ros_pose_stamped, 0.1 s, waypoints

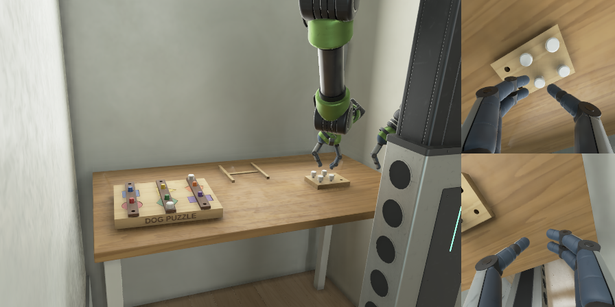R 374 -278 102, 0 0 -100, -29 -96 -1, 27, tips 0 -22 145, 12 21 146, -12 22 146. L 504 -105 76, 0 0 -100, 52 85 0, 28, tips 0 23 145, 12 -22 147, -12 -22 147. Base. Camera -714 705 563, 90 -30 -31, -30 -95 4
right_pose: {position: {x: 0.3741, y: -0.2776, z: 0.1023}, orientation: {x: -0.989, y: 0.146, z: -0.002, w: 0.002}}
right_gripper: {position: 0.0268}
right_thumb: {thumb_x: 0.0000, thumb_y: -0.0224, thumb_z: 0.1452}
right_index: {index_x: 0.0115, index_y: 0.0215, index_z: 0.1461}
right_middle: {middle_x: -0.0115, middle_y: 0.0215, middle_z: 0.1464}
left_pose: {position: {x: 0.5041, y: -0.1048, z: 0.0760}, orientation: {x: 0.270, y: 0.963, z: 0.002, w: 0.001}}
left_gripper: {position: 0.0278}
left_thumb: {thumb_x: 0.0000, thumb_y: 0.0230, thumb_z: 0.1455}
left_index: {index_x: 0.0115, index_y: -0.0219, index_z: 0.1466}
left_middle: {middle_x: -0.0115, middle_y: -0.0220, middle_z: 0.1467}
base: {forward: 0.0000, left: 0.0000, turn_left: 0.000}

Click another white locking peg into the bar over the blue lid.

right_pose: {position: {x: 0.3738, y: -0.2763, z: 0.1030}, orientation: {x: -0.990, y: 0.141, z: -0.002, w: 0.000}}
right_gripper: {position: 0.0271}
right_thumb: {thumb_x: 0.0000, thumb_y: -0.0215, thumb_z: 0.1451}
right_index: {index_x: 0.0115, index_y: 0.0216, index_z: 0.1460}
left_pose: {position: {x: 0.5107, y: -0.1023, z: 0.0597}, orientation: {x: 0.268, y: 0.963, z: 0.001, w: -0.002}}
left_gripper: {position: 0.0274}
left_thumb: {thumb_x: 0.0000, thumb_y: 0.0233, thumb_z: 0.1457}
left_index: {index_x: 0.0115, index_y: -0.0223, index_z: 0.1467}
left_middle: {middle_x: -0.0115, middle_y: -0.0217, middle_z: 0.1468}
base: {forward: 0.0002, left: -0.0003, turn_left: 0.000}
